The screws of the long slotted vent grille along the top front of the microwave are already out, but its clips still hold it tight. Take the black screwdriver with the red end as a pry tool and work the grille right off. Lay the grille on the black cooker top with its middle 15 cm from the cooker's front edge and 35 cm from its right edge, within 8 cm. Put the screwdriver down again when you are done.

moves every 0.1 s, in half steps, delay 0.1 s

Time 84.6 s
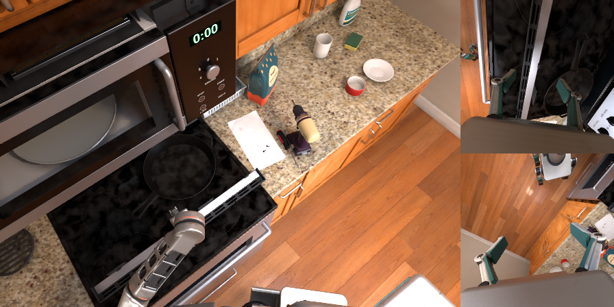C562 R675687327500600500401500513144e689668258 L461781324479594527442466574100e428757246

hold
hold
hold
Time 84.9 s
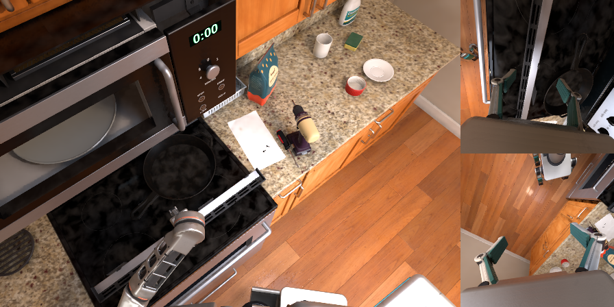C562 R675687327500600500401500513144e689668258 L461781323479594527442466574100e428757246

done
